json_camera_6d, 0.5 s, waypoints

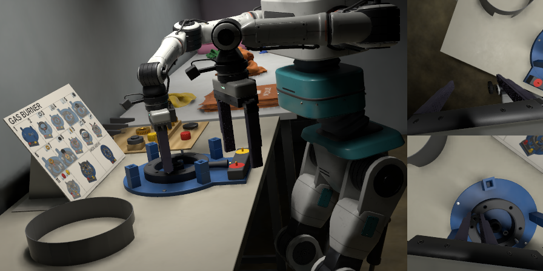R -100 83 1674, 14 95 27, -20 -24 95, 24. L 84 39 1311, 14 95 28, -36 -21 91, 128. Base. Camera 587, -14 -95 -28
{"right": {"position": [-0.100, 0.083, 1.674], "rotation": [-0.969, 0.191, -0.154, -0.199, -0.242, 0.950], "gripper": 0.024}, "left": {"position": [0.084, 0.039, 1.311], "rotation": [-0.923, 0.224, -0.313, -0.360, -0.214, 0.908], "gripper": 0.128}, "base": [0.000, 0.000, 0.000]}

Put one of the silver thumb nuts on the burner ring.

{"right": {"position": [-0.096, 0.085, 1.674], "rotation": [-0.635, -0.115, 0.764, 0.760, -0.272, 0.590], "gripper": 0.000}, "left": {"position": [0.084, 0.039, 1.311], "rotation": [-0.923, 0.223, -0.313, -0.360, -0.214, 0.908], "gripper": 0.128}, "base": [0.000, 0.000, 0.000]}
